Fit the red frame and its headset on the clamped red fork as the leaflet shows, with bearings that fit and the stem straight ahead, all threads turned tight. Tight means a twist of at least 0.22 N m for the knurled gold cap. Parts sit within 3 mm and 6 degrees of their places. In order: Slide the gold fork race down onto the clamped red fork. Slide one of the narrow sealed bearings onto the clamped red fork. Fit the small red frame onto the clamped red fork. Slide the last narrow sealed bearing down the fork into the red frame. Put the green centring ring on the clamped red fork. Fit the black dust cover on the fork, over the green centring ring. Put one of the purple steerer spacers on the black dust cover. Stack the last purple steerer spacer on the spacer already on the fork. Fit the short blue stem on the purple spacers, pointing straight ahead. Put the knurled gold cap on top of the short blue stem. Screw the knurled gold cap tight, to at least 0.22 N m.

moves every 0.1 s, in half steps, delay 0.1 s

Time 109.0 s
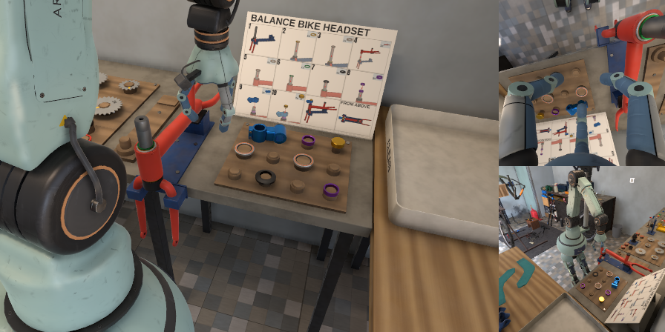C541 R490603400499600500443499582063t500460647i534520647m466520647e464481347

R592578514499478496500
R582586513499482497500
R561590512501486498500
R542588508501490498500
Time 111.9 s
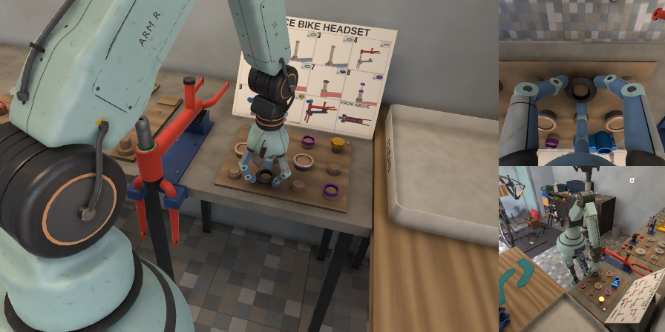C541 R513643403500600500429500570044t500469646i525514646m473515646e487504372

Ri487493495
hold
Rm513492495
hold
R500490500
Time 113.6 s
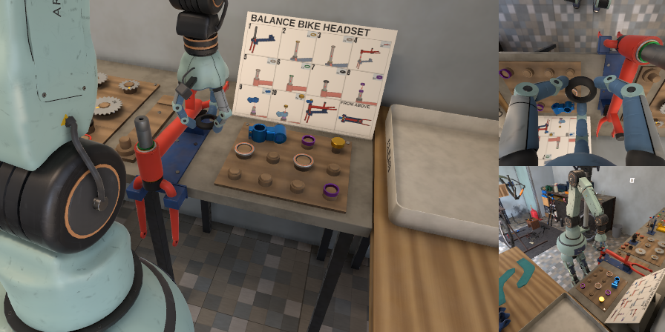C541 R475599398501600500429500570044t500469646i524515646m473515646e455476334

R396450484
R404464485i488491495
R420484488
R446504492
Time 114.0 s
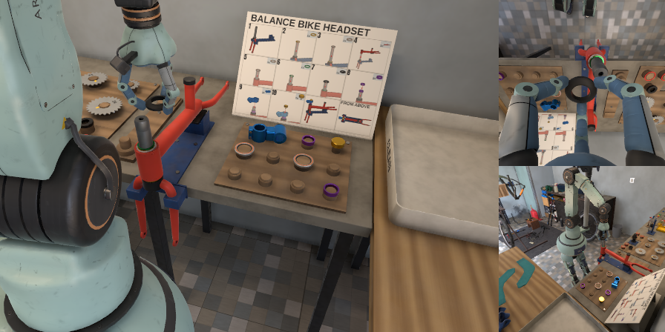C541 R453589394501600500428501570044t500469646i525514646m473515646e453475325

R475520498
R494522500501500503500
hold
R500502500
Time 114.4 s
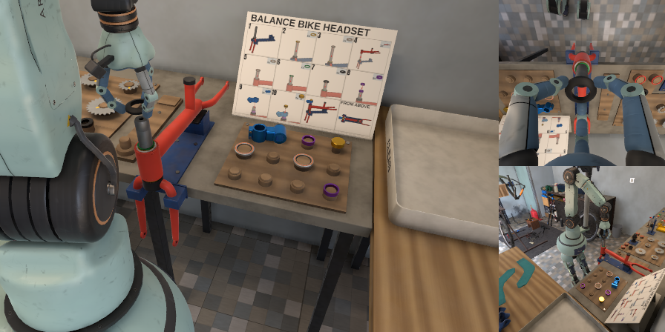C541 R449593394501600501428500570044t500469646i525514646m474515646e453475326

hold
hold
R499514504
R500526506497500501500
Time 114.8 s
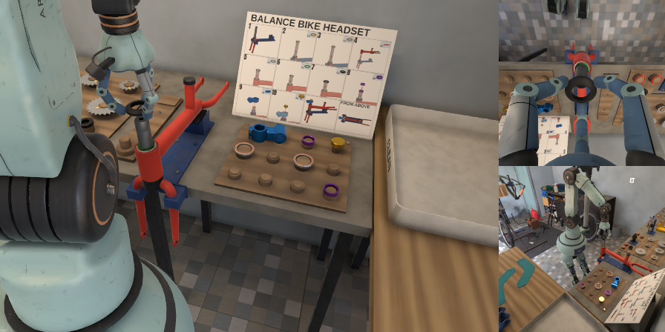C541 R448593394500600501428500570044t500469646i525514646m474515646e453475326

R501528504
R501526503
R500524500
R500526500i487493495m512492495
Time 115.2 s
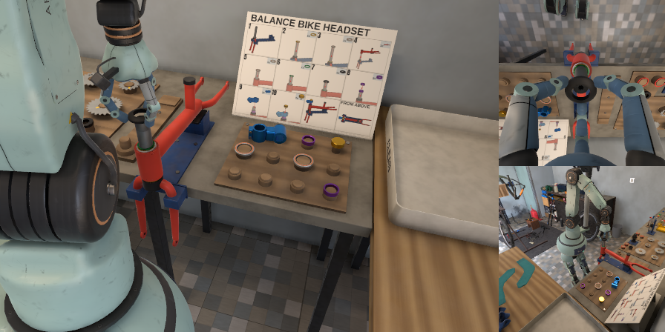C541 R449598395500600499429500570044t500469646i525514646m474515646e453476332

R500534500
R500544500
R499548502
R499546502
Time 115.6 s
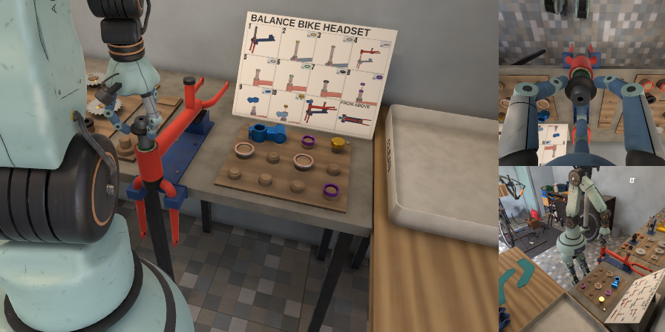C541 R449606394500600499428500570044t500469646i525514646m474515646e453477339

R499536502
R500524500
R500512500
hold
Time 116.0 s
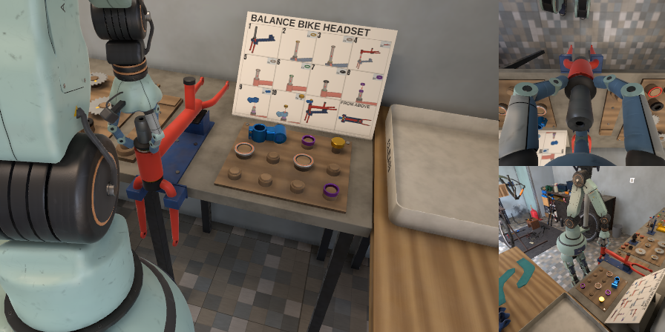C541 R449614394500600500429500570044t500468646i525514646m474514645e453479347

Rm511493496
hold
Rt500508498i490495497m508494498
Rt500503499i497498499m503498499
Rt500499500i501500500m499501500
Rt500497500i503502500m498502500
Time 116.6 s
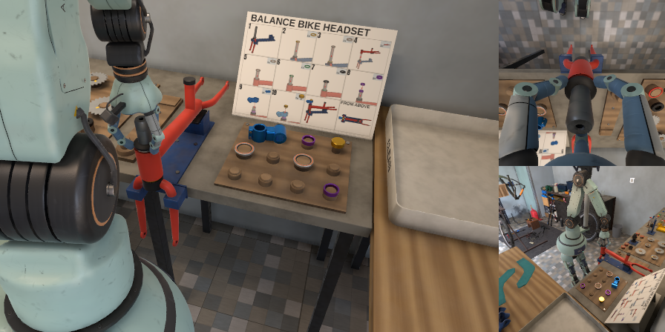C541 R449614395500600500429500570046t500467646i526514646m473515646e453479346

Rt500495500i504502500m496502500
Ri503502500
Rt500499500i504503500m497502500
Rt500499500
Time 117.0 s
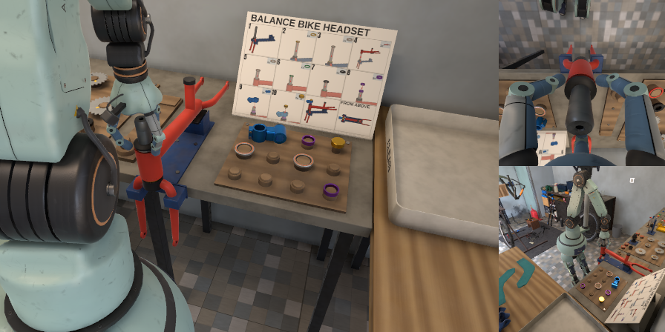C541 R449614395500600500429500570055t500463646i530517646m469517646e453480347

Ri503502500m498501500
Rm499501500
Rm499501500
Rm499501501
hold
R500496500
R500480500
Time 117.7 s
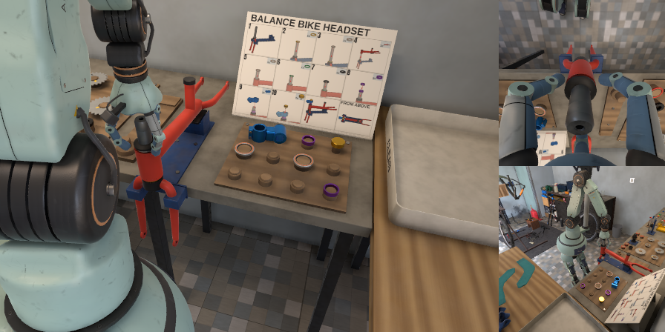C541 R449614395500600500429500570060t500462646i533519646m467519647e453479346

R500460500
R500432500
R502412501t500504500i496498500m505497500
R507418498
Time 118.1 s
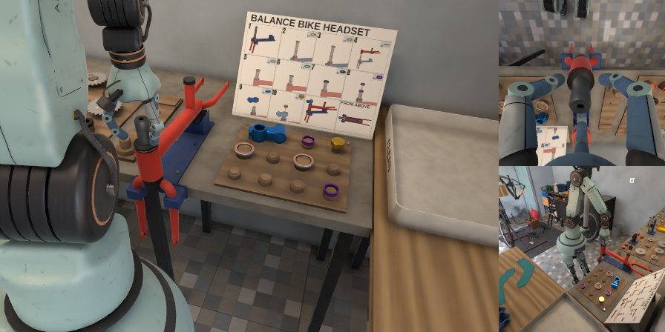C541 R449603395500600500428500570059t500462646i533519646m467519647e453476334

R517438499t500504500i496498500
R549464500i497499500m503498499
R582486500t500505499i493496498m508496498
R605504502t500501500i498499499m503498499
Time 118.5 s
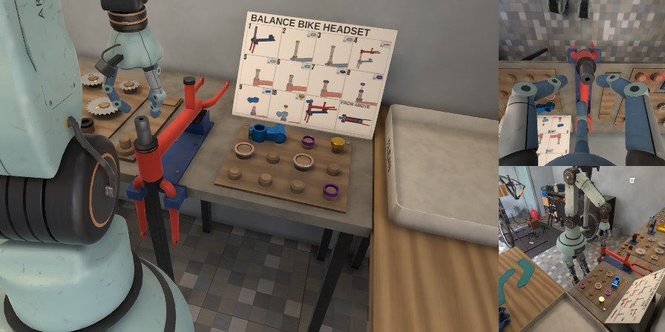C541 R456591394499600500428500570048t500467646i528516646m472516646e453475326

R616516501t500500501i501501501m498501501
R616524501
R616530499499500496500i502501501
R616534499
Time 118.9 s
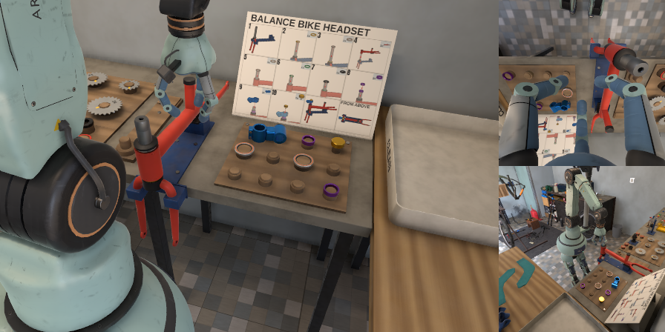C541 R477594394498600500428499570047t500468647i527516646m473515646e455476332

R614538500
R614540500
R614542500
R612544500
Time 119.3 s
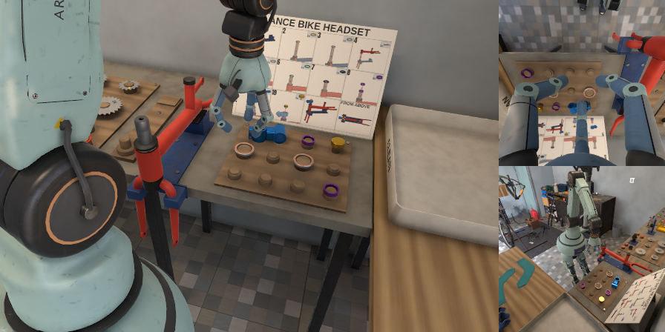C541 R505602394499600500429499570048t500468647i528516647m472516647e468481345

R610546499
R610550499
R608554500
R605560502
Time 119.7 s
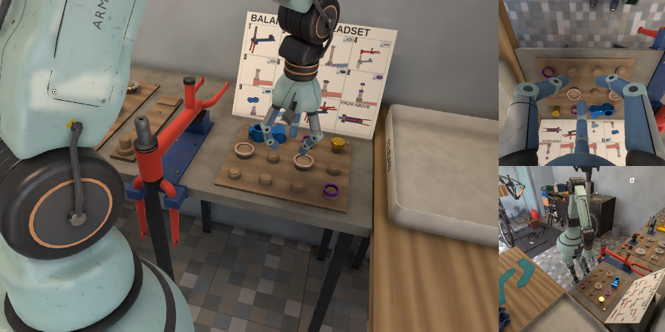C541 R529612393499600500429499570048t500468647i528516647m472516647e485490354

R599564502
R580566500
R557564500
R529552501
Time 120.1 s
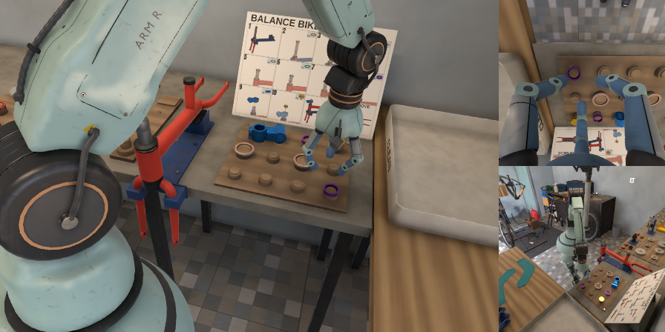C541 R549626393499600500429499570048t500468647i528516647m472516647e500503360

R508536501
R500518500
hold
R500502500
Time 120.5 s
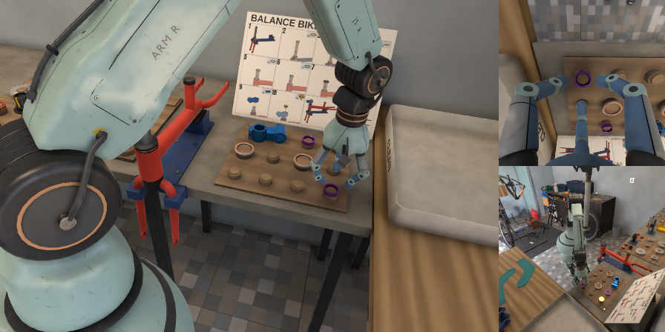C541 R551632393500600500429500570048t500468647i528516647m472516647e502506361

hold
hold
hold
R497514501
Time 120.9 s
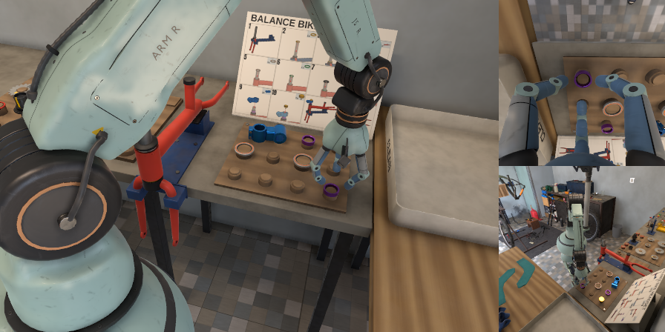C541 R551632393500600500429500570048t500468647i528516647m472516647e502506361

R497528503
R497534503
R499534502
R497530501
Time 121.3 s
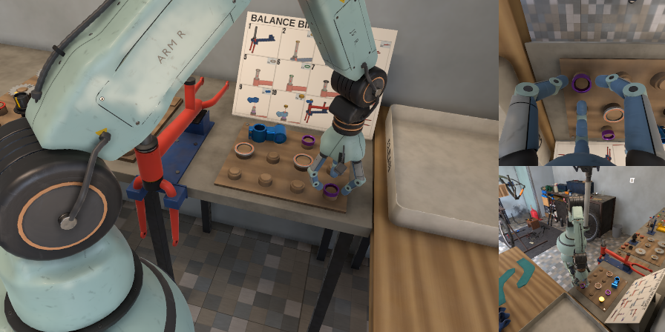C541 R551639393500600500429500570048t500468647i528516647m472516647e504509363

R500524500
R500512500
hold
hold
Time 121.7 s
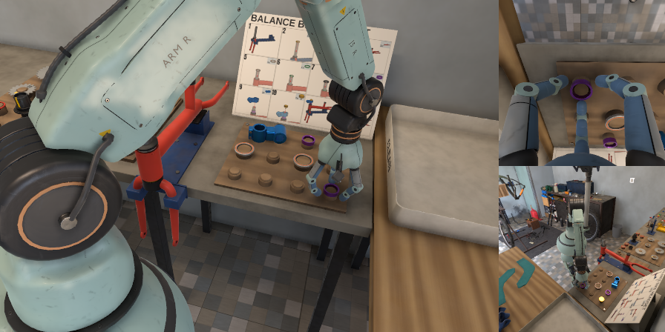C541 R551642393500600500429500570048t500468647i528516647m472516647e505511364

Rt500506500i496497500m505497500
hold
Rt500506500i496497500m505497500
Rt500505500i495498500m505497500
Ri495498500
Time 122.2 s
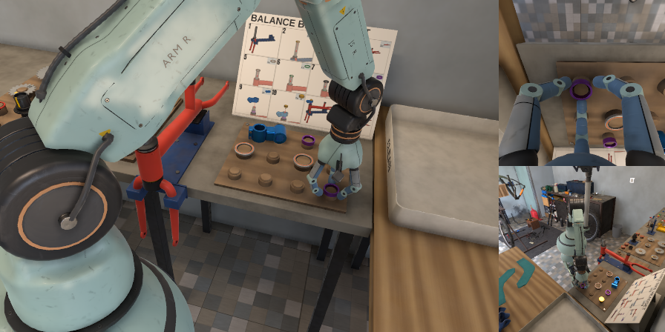C541 R551642393500600500429500570038t500474647i524514647m476513647e505511364

Rt500505498i495497498m506497498
Rt500507497i492495496m509495496
Rt500507497i491495496m510494495
Rt500507497
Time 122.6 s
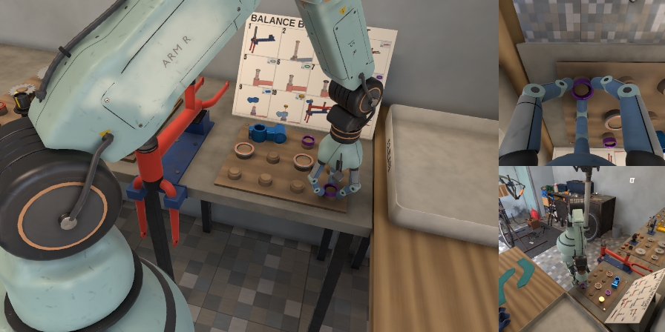C541 R551642393500600500429500570031t500477646i521512646m479512647e505511364

hold
hold
R500482500
R496462499
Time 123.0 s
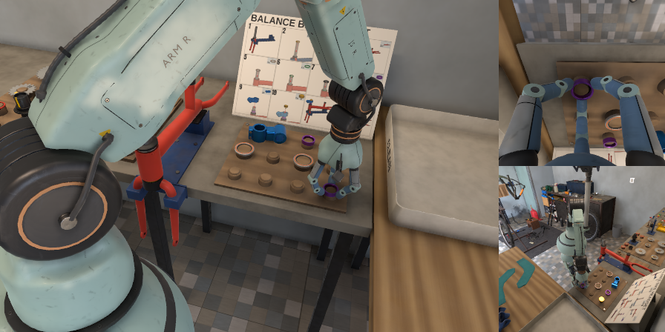C541 R551642393500600500429500570031t500477646i521512646m480512646e505511364

R479438499
R460422499
R437418500
R420424500t500508497i489494495m511493495
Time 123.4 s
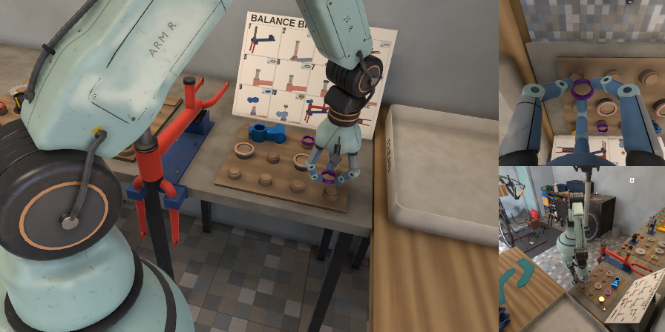C541 R544627393501600500429500570031t500477646i521512646m480512646e494498359

R409434501t500510496i488494494m512492494
R403440499i487493494m513492494
R399442498i488493495
R399444500
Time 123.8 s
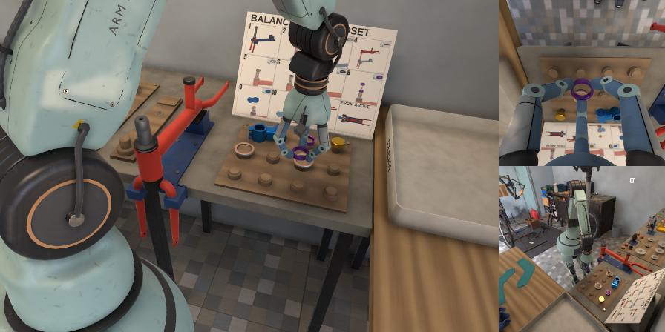C541 R524613393501600500429500570030t500477646i520512646m479512646e477486351

R399450500
R396454501
R394456500
R392456500
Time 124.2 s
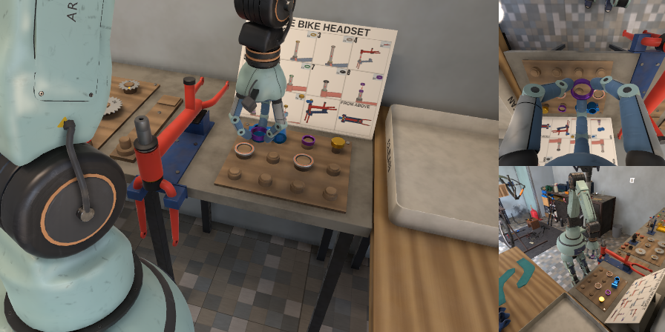C541 R501602394501600500429501570030t500477646i520511646m480512646e462479341

R392458500
R390460501
R392464502
R390466501
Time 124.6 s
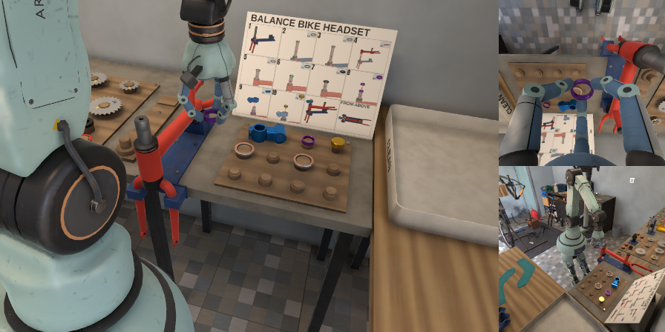C541 R478593394501600500429501570030t500477646i520511646m480512646e454475329

R391470499501500504500
R394478500
R413492500
R438506502
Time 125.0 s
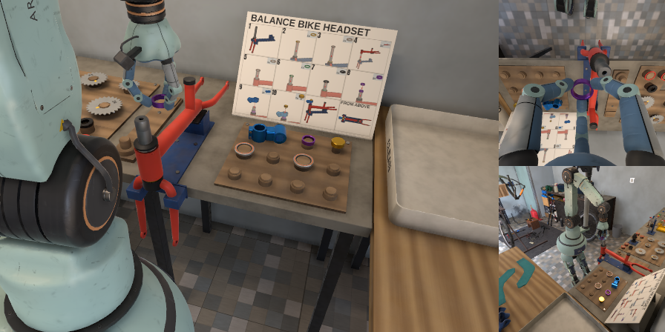C541 R455587394501600500429501570030t500477646i520511646m480512646e453474323

R468518502
R489522501t500508497i490495496m511493495
R497514501t500507497i491496497m509493496
Ri492496497m508494496
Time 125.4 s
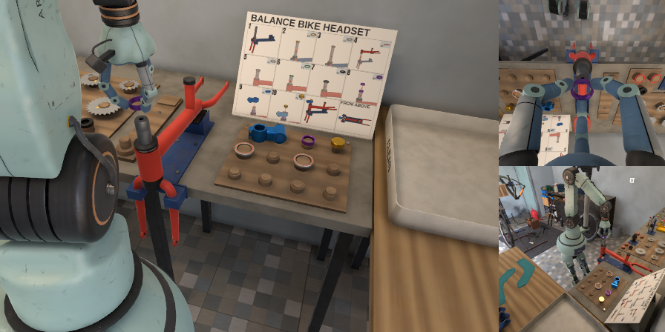C541 R449591394500600500429500570030t500477646i520512646m479512646e453475326

Rm509494496
R502500501
R502504501
R500516500
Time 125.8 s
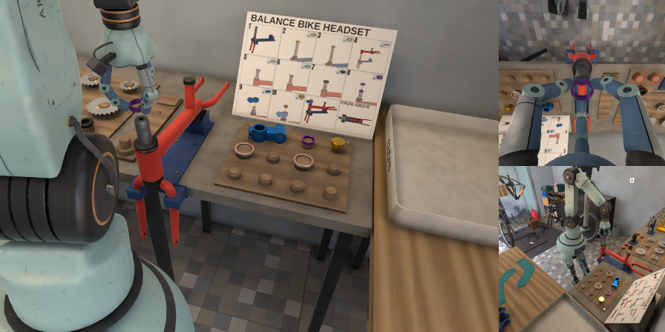C541 R449591394500600500429500570031t500477646i521512646m479511646e453475326

R500530500
R503532499
R503530499
R500532500
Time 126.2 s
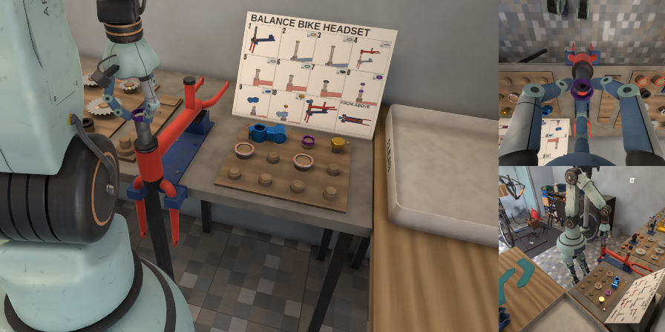C541 R449598394500600500429500570031t500477646i521512646m479511646e453476331

R498538499
R500546500
R500550500
R500544500
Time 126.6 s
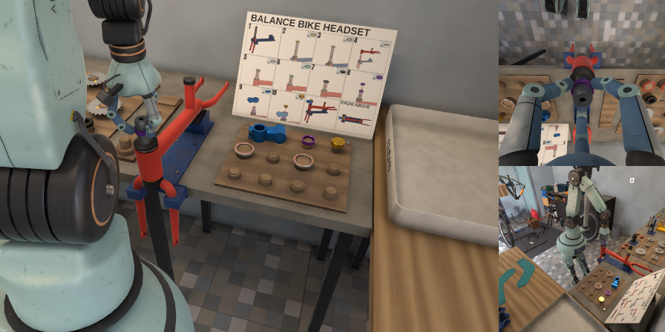C541 R449607394500600500429500570031t500477646i521512646m479512646e453477340

R500534500
R499526502
R500524500t500506498m509496497
R500526500t500505499i494497498m506497498
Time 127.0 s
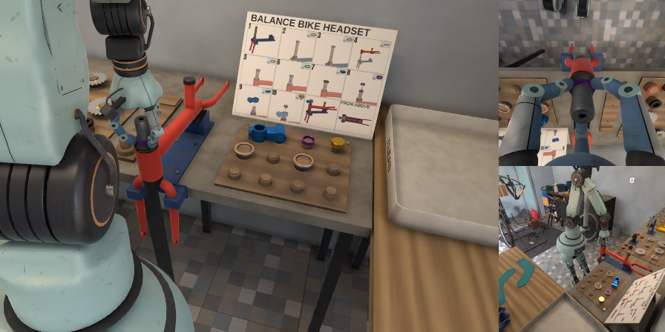C541 R449611394500600501429499570031t500477646i521512645m479511646e453478344

Ri494497499
hold
hold
R500512500
R501504498m507498499
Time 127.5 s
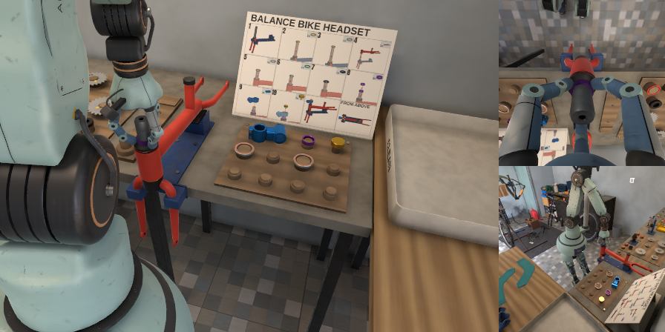C541 R449611394500600500429499570032t500476646i521512644m478511645e453479344

R501504498t500502499i497499501m504499500
R500504500t500497500i502501501m499502500
Rt500493500i505503501m495504501
Rt500493501i505503501m494504501
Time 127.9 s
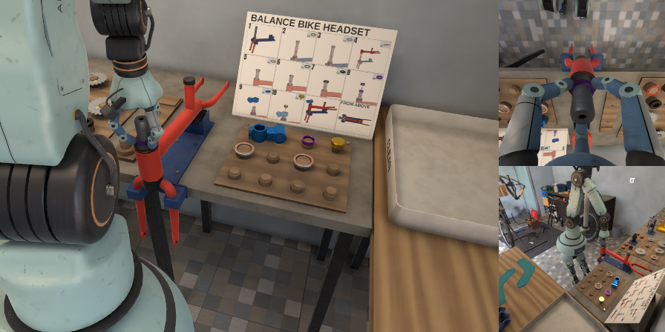C541 R449611394500600500429500570035t500475646i523513646m478512646e453479344

Rt500494501i504503501
Rt500498500m498501500
hold
hold
